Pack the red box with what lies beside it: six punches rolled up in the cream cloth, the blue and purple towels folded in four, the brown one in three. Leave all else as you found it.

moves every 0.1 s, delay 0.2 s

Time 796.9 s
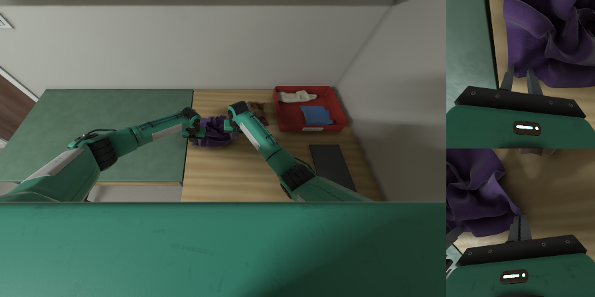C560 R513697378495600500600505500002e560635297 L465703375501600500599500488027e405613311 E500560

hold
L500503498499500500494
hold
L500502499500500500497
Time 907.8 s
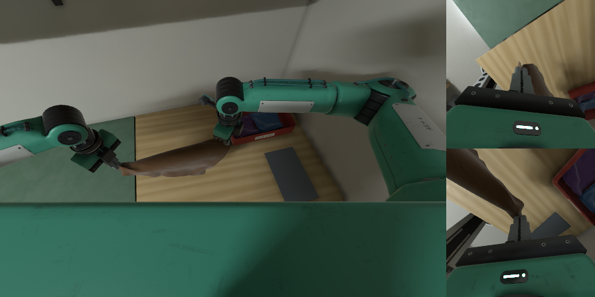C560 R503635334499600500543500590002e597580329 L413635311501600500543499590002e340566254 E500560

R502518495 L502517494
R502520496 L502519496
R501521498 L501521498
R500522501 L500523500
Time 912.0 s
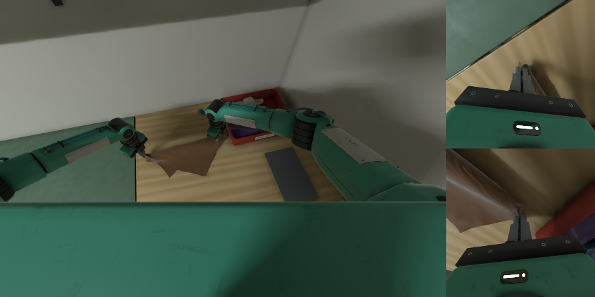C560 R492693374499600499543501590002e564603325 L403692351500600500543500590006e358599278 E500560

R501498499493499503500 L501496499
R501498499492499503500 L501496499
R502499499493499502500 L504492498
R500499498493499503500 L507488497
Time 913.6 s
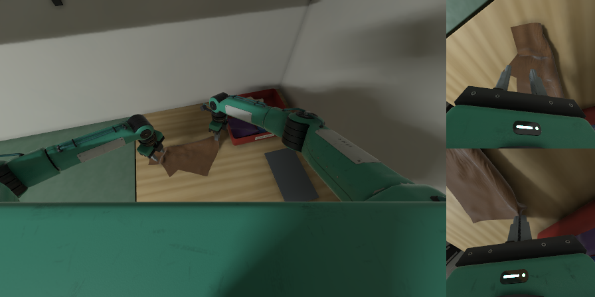C560 R491692374492597478538523589002e557604325 L429681345500600500539500592039e363602283 E500560

L537503492500499501500e521514514
L537504493500499500500e522515513
L536505493500499500500
L535507493500498500500
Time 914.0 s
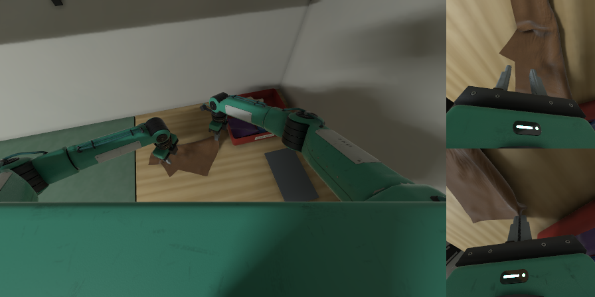C560 R491692374492597478538523589002e557604325 L444682342500600500538500593039e370607288 E500560

L534508494
L533509494500499500500
L531511495
L529512496501499500500e524512509
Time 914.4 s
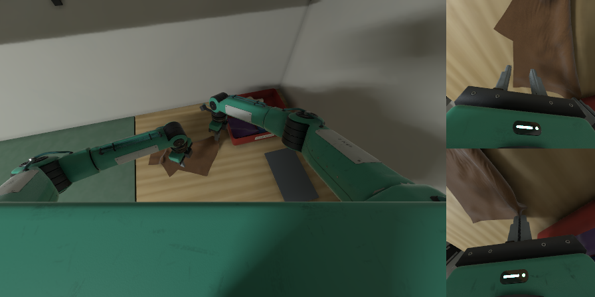C560 R491692374492597478538523589002e557604325 L459685340500600500536500593039e380614292 E500560

L526513496e522510508
L523513497500499500500
L519514498
L515514498500499500500
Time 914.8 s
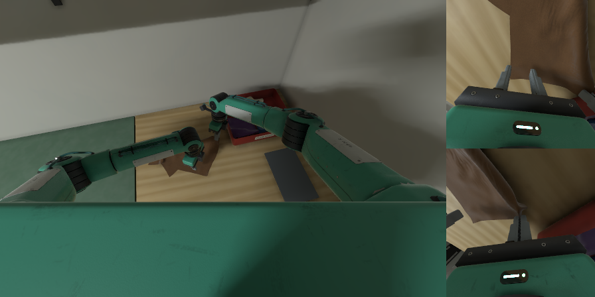C560 R491692374492597478538523589002e557604325 L471691338500600500535500594039e389619296 E500560

L511514499
L508512499
L505507500
hold
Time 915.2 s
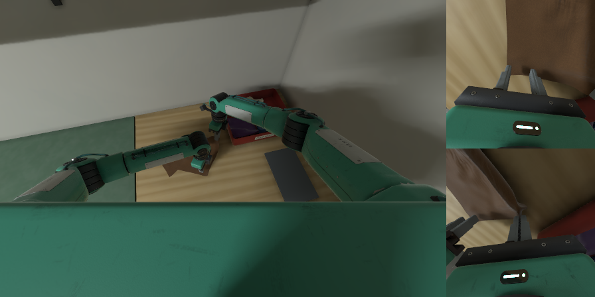C560 R491692374492597478538523589002e557604325 L477697338500600500533500594039e396623296 E500560

hold
hold
hold
L501502499
L502506498
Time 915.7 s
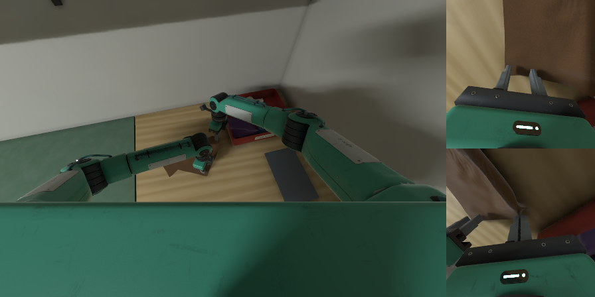C560 R491692374492597478538523589002e557604325 L479699338500600500533500594039e398624296 E500560

L502508498
L502508498
hold
hold
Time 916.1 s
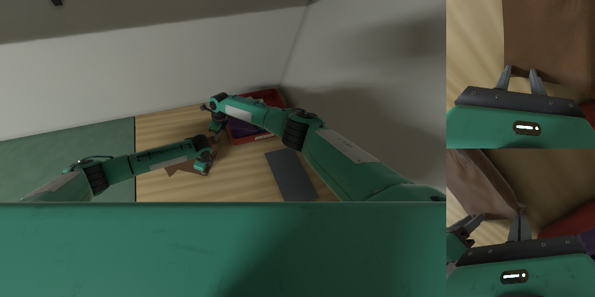C560 R491692374492597478538523589002e557604325 L479702338500600500533500594039e398625296 E500560

hold
L500500499
L500501499
L501502499
L501503499
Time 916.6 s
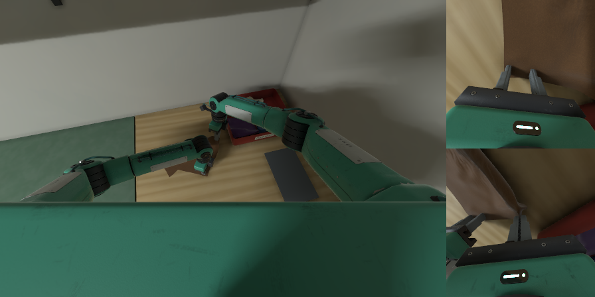C560 R491692374492597478538523589002e557604325 L479703338500600500533500594039e399626295 E500560

hold
hold
L500502499500500501495
L501502500
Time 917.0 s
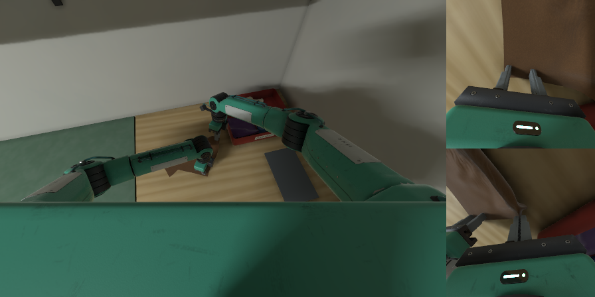C560 R491692375492597478538523589002e557604325 L479703338500600500533500594039e399626296 E500560

L501502501500500500494
L501502501
L500502501500500501495
L501502502
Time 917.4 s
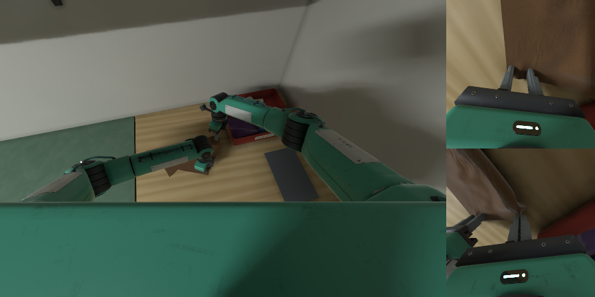C560 R491692375492597478538523589002e557604325 L479703338500600500533500594028e399626296 E500560

L501503502500499500494
L500502502
L500502501500500500494
L500502502
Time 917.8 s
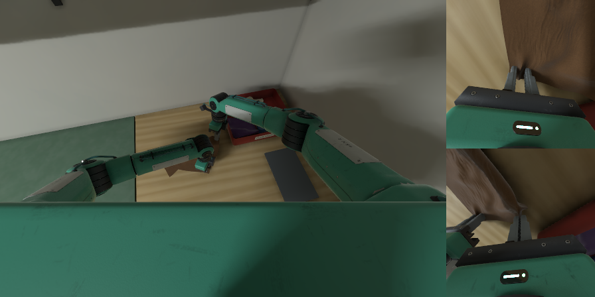C560 R491692375492597478538523589002e557604325 L480703340500600500533500594017e400626296 E500560

L501503501500500500497
R501499499 L501502501
L501502501500500501495
L501502502
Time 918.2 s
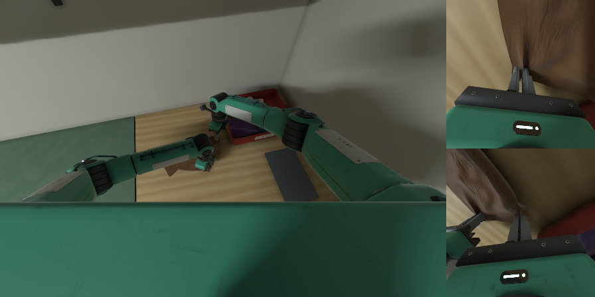C560 R491692375492597478538523589002e557604325 L480703340500600500533500594006e401626296 E500560

L500503501500500500500
L500502500
hold
hold
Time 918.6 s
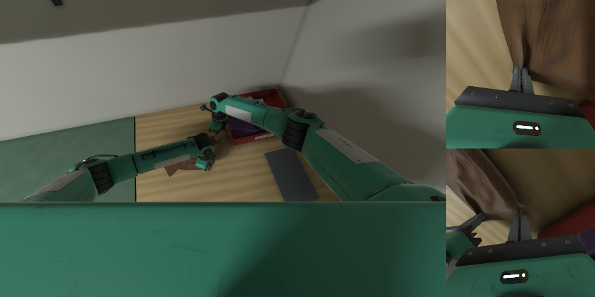C560 R491692375492597478538523589002e557604325 L480703341499600500533500594002e401626297 E500560

L500501499
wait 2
L500500499
L500499499
L500498499
L500497499
L500496499
L500496499
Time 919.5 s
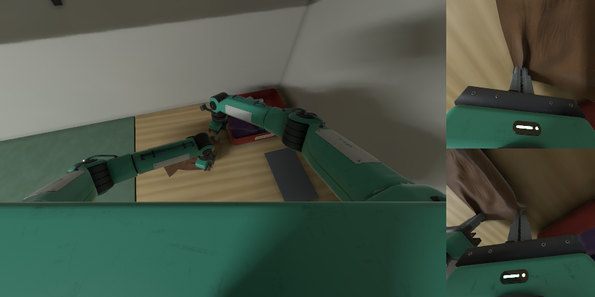C560 R491692374492597478538523589002e557604325 L480703341500600500533500594002e401626297 E500560

hold
hold
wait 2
R501490499500502500500 L498489500500502500500
R500481499500504500500 L495478501500504500500
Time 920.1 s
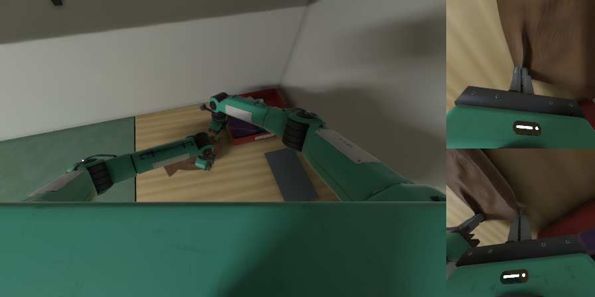C560 R491692374492597478538523589002e557604325 L480702341500600500533500594002e401626297 E500560

R501476500501505500500 L493471501500506500500
R501475500501506500500 L493470501500506500500
R500473500501506499500 L491469502501506500500e487485508
R499473501501506499500 L490467503501507500500
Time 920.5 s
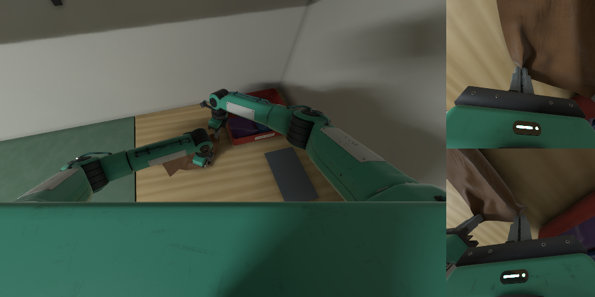C560 R491687375491597479542523588002e561602326 L479696341500600500537500593002e397623298 E500560

R498472501501507500500 L489466503500508500500
R498471501501507500500 L489465504500508500500
R498471501501507500500e506486506 L488465505500508500500
R497471502501508499500 L487464506500508500500
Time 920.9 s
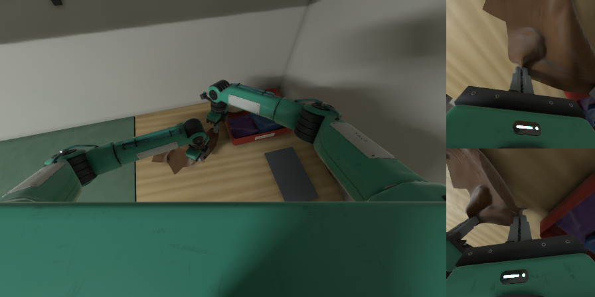C560 R491675375490598482551521583002e567598328 L474681343500600502547499588002e391616300 E500560

R497470504501508499500 L485464507500508499500
R496471503501508500500 L484464508500509499500e485478506
R496471503502508500500 L484463509500509500500e486477507
R495471503502508499500 L485463509501509500500e487478506
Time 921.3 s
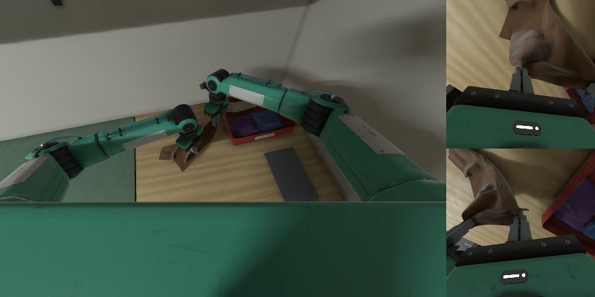C560 R489663377489598484560519577002e569593330 L468666345501600502557498582002e384609302 E500560

R495470504501508499500 L485466510501509500500
R494470503501509499500 L484468512500509499500
R493470503501509499500 L484470513500509500500
R493471503501508499500 L485471513500509500500
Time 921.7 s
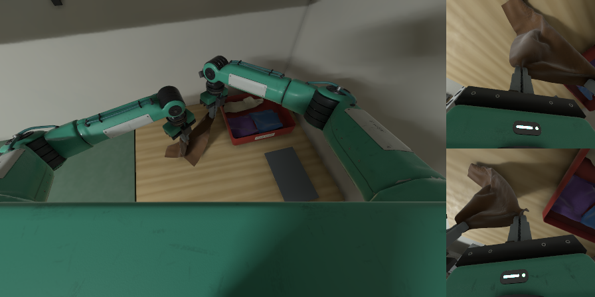C560 R487651379488599488569517570002e570587332 L461651350502600503568497573002e378599304 E500560

R494472503501508499500 L486473513500509500500
R494473503501509499500 L485473514500509499500
R494475504501509499500e491484505 L486475514501510499500
R494477504501508499500 L487476514501509500500
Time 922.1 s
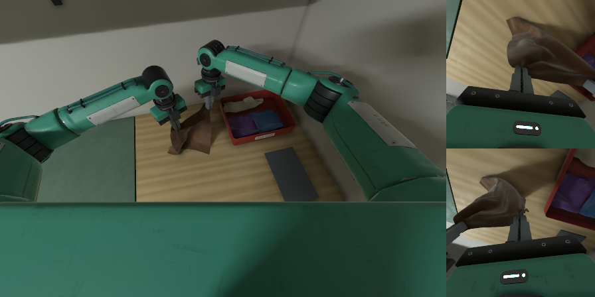C560 R484638381489599491578514561002e568582334 L454639356503600502577496564002e374592304 E500560

R494478503501508499500 L488478514500509500500
R495479503501508499500 L489479514500509500500
R496480503501508499500 L490480514501509499500
R496482503501508499500 L491481513501508499500
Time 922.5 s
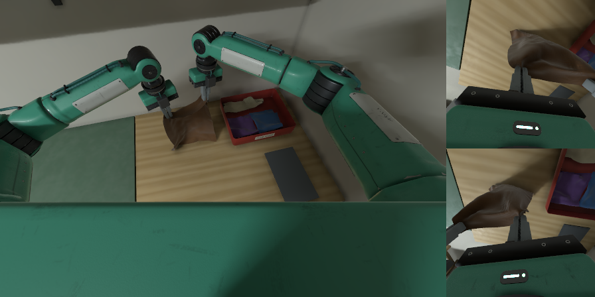C560 R481629383489599494585512551002e566576336 L448629362504600502585495553002e372587305 E500560

R496484502501508499500 L492484512500508500500
R497485502501507499500 L493485512500508500500
R498486503501507499500 L494487512500507500500
R499488502501507499500 L495488511501507500500
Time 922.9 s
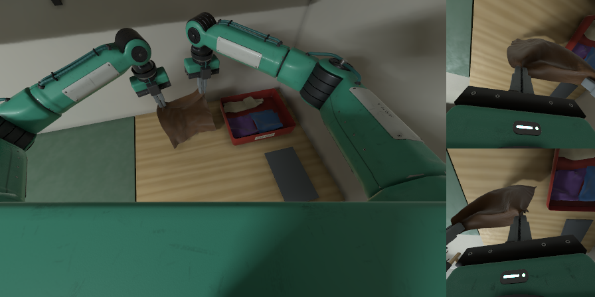C560 R478621385490599496591510540002e563572337 L443621368505600502591494542002e371582306 E500560

R499490501500506499500 L496489510501507500500
R500490501500505499500 L497490510501506499500
R500491501501505499500 L497491509500506499500e504493506
R500493501501505499500 L498493507500505500500e504493506
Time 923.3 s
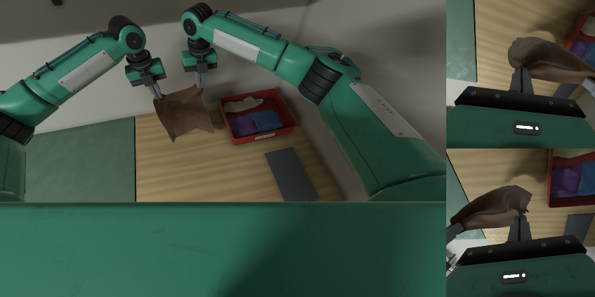C560 R477617386492600498595508531002e561569337 L441617374506600502595494532002e372580308 E500560

L500495504500503500500
R502498499
hold
hold
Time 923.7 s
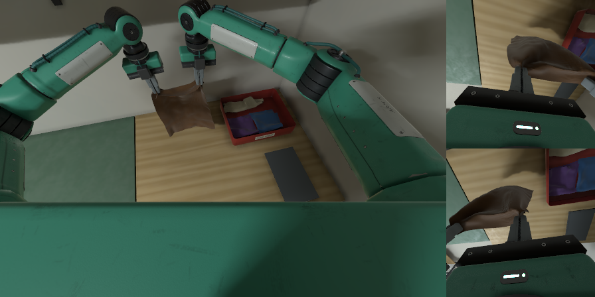C560 R477614387493600499596507526002e559568337 L439614377507600502597493525002e373577310 E500560

hold
hold
R501499498
hold
